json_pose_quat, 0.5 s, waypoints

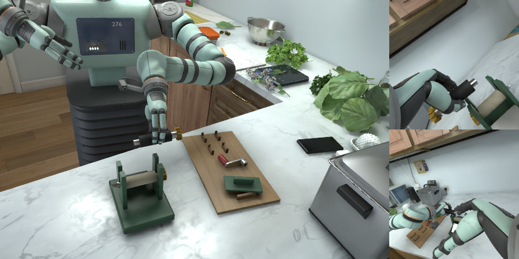R 427 -113 337, -17 80 -58, 98 16 -7, 81, tips 13 -10 103, 18 89 104, 3 90 105. L 593 45 182, 46 -12 -88, -89 -3 -46, 22, tips 13 -21 104, 18 -56 105, 4 -56 105. Base. Camera 1148 -101 621, -75 33 -58, 34 94 10
{"right": {"position": [0.427, -0.113, 0.337], "rotation": [0.370, -0.587, -0.666, -0.274], "gripper": 0.081, "thumb": [0.013, -0.010, 0.103], "index": [0.018, 0.089, 0.104], "middle": [0.003, 0.090, 0.105]}, "left": {"position": [0.593, 0.045, 0.182], "rotation": [0.124, -0.686, 0.685, -0.210], "gripper": 0.022, "thumb": [0.013, -0.021, 0.104], "index": [0.018, -0.056, 0.105], "middle": [0.004, -0.056, 0.105]}, "base": [0.000, 0.000, 0.000]}

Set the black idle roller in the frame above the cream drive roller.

{"right": {"rotation": [0.370, -0.587, -0.666, -0.275]}, "left": {"position": [0.625, 0.002, 0.161], "rotation": [0.137, -0.683, 0.682, -0.221], "gripper": 0.007, "thumb": [0.015, -0.040, 0.099], "index": [0.017, -0.043, 0.101], "middle": [0.004, -0.050, 0.103]}}
